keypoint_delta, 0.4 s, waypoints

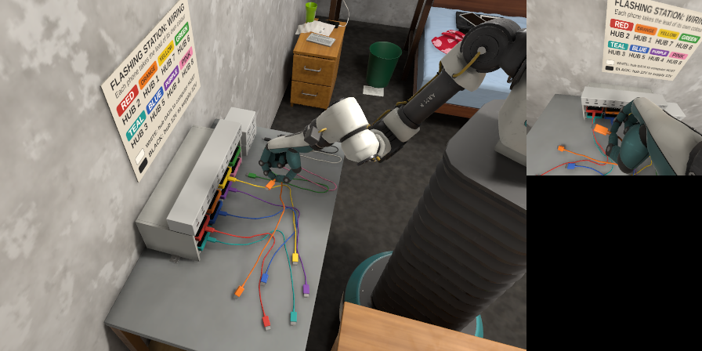R 24 686 572, -25 90 -36, -82 0 57, 0, tips 17 35 107, 20 49 108, 7 45 62, -10 44 55, -22 42 50. Base. Camera 1768, 0 76 65, 100 0 0

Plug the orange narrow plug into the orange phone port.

R501498500t501511494i502490492m500500501r500500500l500500500 B502498499
